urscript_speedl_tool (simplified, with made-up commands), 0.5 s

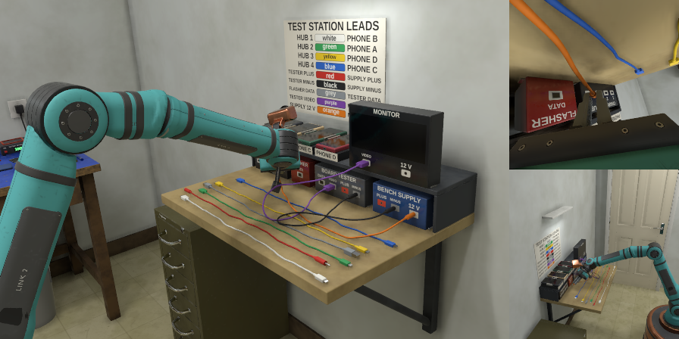R 35 482 1371, -4 56 83, -100 0 -5, 10. Camera 535, -2 33 94, 100 7 0

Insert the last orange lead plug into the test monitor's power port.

speedl(in_tool([-0.011, 0.010, -0.023, 0.08, 0.00, 0.06]), a=5)
rq_move(255)
